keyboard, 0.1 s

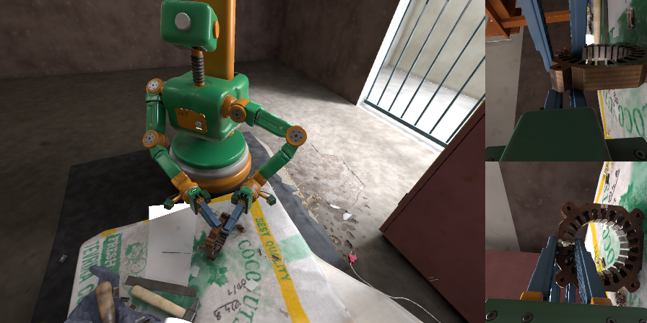R -45 560 358, 62 -1 -79, 1 100 0, 23. L -13 561 353, -42 -2 -91, 0 100 -2, 8. Camera 661, 3 65 76, 100 -5 0

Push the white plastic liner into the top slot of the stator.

R> x23 L> a1 w1 x1
